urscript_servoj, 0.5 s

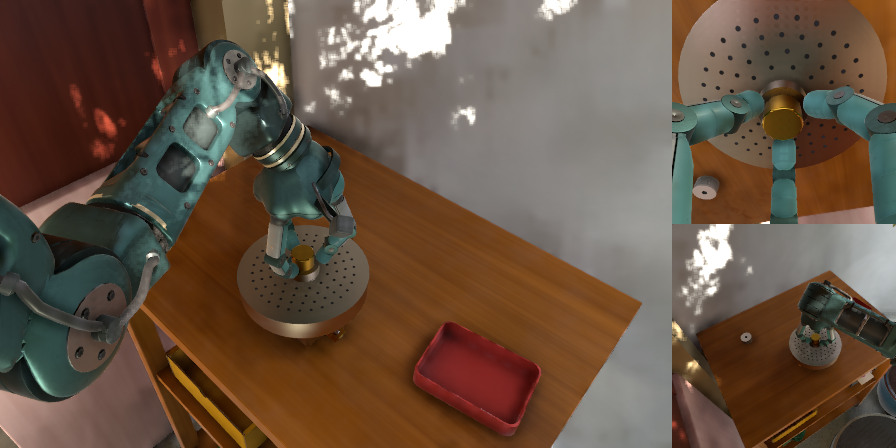R joints -24 14 87 -38 -88 -109, 473 104 115, 0 1 -100, -65 76 0, 34, tips 0 -25 152, 22 12 152, -22 13 152. Torso joints 841. Camera 152 -213 583, 57 46 -68, 64 -77 0
servoj([-0.4221, 0.2436, 1.5109, -0.6602, -1.5283, -1.9071])
rq_move(197)
set_thumb([0.000, -0.025, 0.152])
set_index([0.022, 0.012, 0.152])
set_middle([-0.022, 0.013, 0.152])
set_torso([0.841])

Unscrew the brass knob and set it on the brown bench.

servoj([-0.4103, 0.4201, 1.2390, -0.6543, -1.9496, -1.2327])
rq_move(193)
set_thumb([0.000, -0.026, 0.153])
set_index([0.023, 0.013, 0.152])
